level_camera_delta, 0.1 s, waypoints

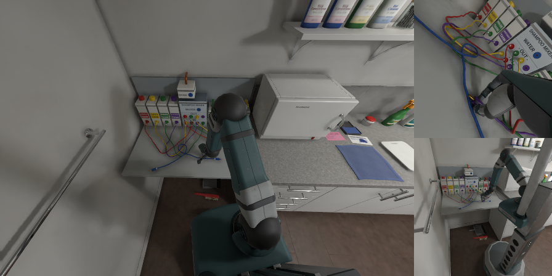R -19 795 531, 8 99 7, -45 -3 89, 4, tips 14 31 125, 16 56 126, 6 44 72. Base. Head -10 49. Camera 1660, 0 76 65, 100 0 0

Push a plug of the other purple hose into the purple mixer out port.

R500506501500502502496t502515496i502487496m500500497 B500500500 E499500
